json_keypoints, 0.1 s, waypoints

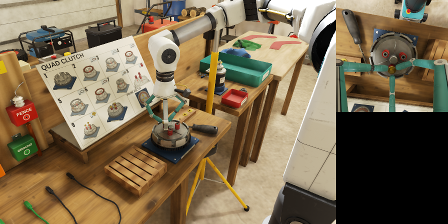R 478 -176 52, 1 0 -100, 40 92 0, 24, tips 0 -17 165, 17 8 167, -16 10 167. Base. Camera 59 414 591, 48 -69 -54, -82 -57 0
{"arm": {"points": [477.5, -175.8, 172.1, 469.7, -195.6, 52.0, 487.0, -155.5, 52.2], "thumb": [0.0, -17.5, 165.4], "index": [17.2, 7.8, 166.8], "middle": [-15.5, 9.8, 166.7]}, "base": [0.0, 0.0, 0.000]}

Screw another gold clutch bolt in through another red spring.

{"arm": {"points": [476.7, -175.8, 174.9, 468.3, -196.7, 54.8, 486.6, -154.4, 55.0], "thumb": [0.0, -19.1, 167.2], "index": [17.8, 8.7, 166.8], "middle": [-17.1, 9.6, 167.6]}}
